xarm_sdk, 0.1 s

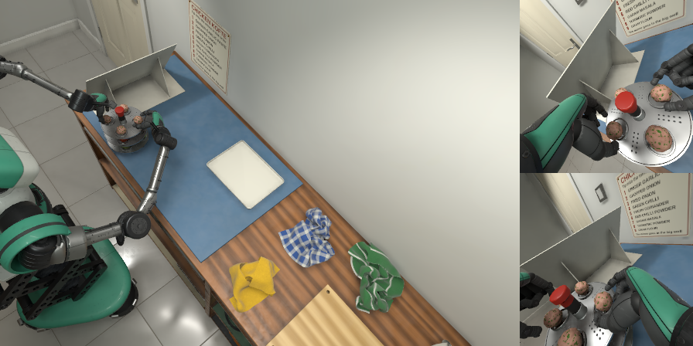R 583 113 157, -45 75 -47, 86 52 0, 30, tips 15 16 124, 15 78 126, 6 43 74, -10 40 66, -21 39 59. L 480 192 181, 0 0 -100, -67 -74 0, 32, tips 15 -14 124, 15 -79 126, 6 -43 75, -10 -40 66, -21 -39 59. Base. Camera 227 -820 1354, 42 31 -85, 74 -65 13
right.set_servo_cartesian([583.2, 112.8, 157.4, -179.8, -61.7, 120.9])
right.set_gripper_position(261)
right.move_thumb(15.2, 15.9, 124.3)
right.move_index(15.1, 77.6, 125.6)
right.move_middle(5.8, 43.2, 74.2)
right.move_ring(-9.8, 40.4, 66.1)
right.move_little(-21.1, 39.4, 59.5)
left.set_servo_cartesian([480.1, 192.2, 181.4, 179.7, -0.1, -41.9])
left.set_gripper_position(285)
left.move_thumb(14.5, -14.1, 124.4)
left.move_index(14.9, -79.2, 125.6)
left.move_middle(6.5, -43.3, 74.5)
left.move_ring(-10.1, -40.1, 66.1)
left.move_little(-21.3, -39.2, 59.4)
base.move(0.0, 0.0, 0.0)

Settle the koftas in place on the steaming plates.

right.set_servo_cartesian([583.1, 113.1, 157.4, -179.8, -61.7, 120.9])
right.move_thumb(15.4, 16.0, 124.3)
right.move_index(15.0, 77.5, 125.6)
right.move_middle(5.7, 43.3, 74.3)
right.move_ring(-9.8, 40.5, 65.8)
right.move_little(-20.8, 39.4, 59.6)
left.set_servo_cartesian([479.5, 192.6, 163.1, 179.8, 0.0, -41.6])
left.set_gripper_position(289)
left.move_thumb(14.7, -13.7, 124.4)
left.move_index(15.0, -79.0, 125.6)
left.move_middle(6.2, -43.4, 74.0)
left.move_ring(-10.2, -40.3, 65.7)
left.move_little(-21.0, -39.1, 59.4)
base.move(0.1, 0.0, 0.0)
